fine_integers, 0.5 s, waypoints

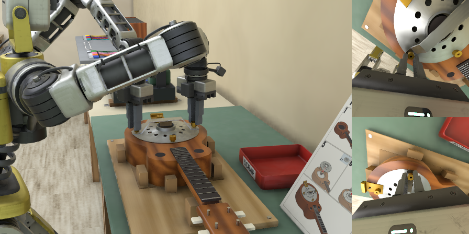R 478 -117 99, 0 0 -100, 24 -97 0, 16. L 305 -75 99, -1 0 -100, 25 -97 0, 16. Base. Camera -145 -1092 485, 47 82 -31, 87 -50 0
47848,-11716,9923,-31177,-3847,-55,1572,30496,-7457,9920,-31143,-3887,153,1623,0,0,0

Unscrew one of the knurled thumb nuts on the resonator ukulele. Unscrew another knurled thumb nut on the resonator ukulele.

47834,-11733,9915,-31346,-2145,-54,3072,30537,-7348,9918,-31348,-2072,77,3098,24,11,3
